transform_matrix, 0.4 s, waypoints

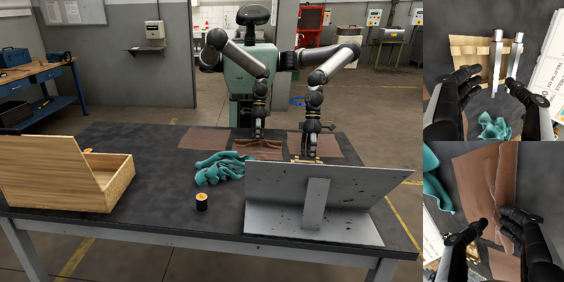R 454 32 56, 45 -4 -89, -89 11 -45, 20, tips 0 -19 145, 23 18 147, 0 18 147, -23 19 147. L 665 234 78, 44 -5 -90, 89 -9 45, 42, tips 0 31 145, 23 -29 147, 0 -29 147, -23 -29 146. Base. Camera 1679 -106 666, -88 -7 -46, -6 100 -3
right matrix: -0.118 -0.887 0.446 0.454 -0.993 0.112 -0.041 0.032 -0.014 -0.448 -0.894 0.056; gripper: 0.020; thumb: 0.000 -0.019 0.145; index: 0.023 0.018 0.147; middle: 0.000 0.018 0.147; ring: -0.023 0.019 0.147
left matrix: 0.101 0.891 0.443 0.665 0.995 -0.087 -0.052 0.234 -0.008 0.446 -0.895 0.078; gripper: 0.042; thumb: 0.000 0.031 0.145; index: 0.023 -0.029 0.147; middle: 0.000 -0.029 0.147; ring: -0.023 -0.029 0.146
base: 0.000 0.000 0.000

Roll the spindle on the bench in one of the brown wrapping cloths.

right matrix: -0.123 -0.803 0.583 0.460 -0.992 0.108 -0.061 0.031 -0.014 -0.586 -0.810 0.057; gripper: 0.003; thumb: 0.000 -0.012 0.142; index: 0.023 0.013 0.145; middle: 0.000 0.014 0.145; ring: -0.023 0.014 0.145
left matrix: 0.100 0.894 0.437 0.665 0.995 -0.089 -0.046 0.235 -0.002 0.440 -0.898 0.079
